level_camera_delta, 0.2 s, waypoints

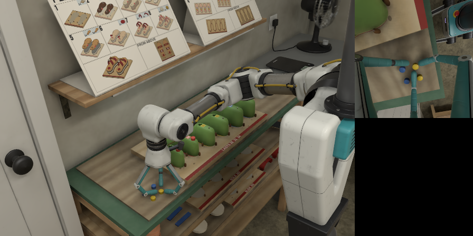R -90 793 806, -1 100 0, 2 0 -100, 26, tips 0 -19 168, 17 10 167, -17 10 168. Base. Camera 785, -3 53 85, 100 5 0

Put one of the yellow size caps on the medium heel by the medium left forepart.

R501508501500500500501i500499500m500500500 B500500500
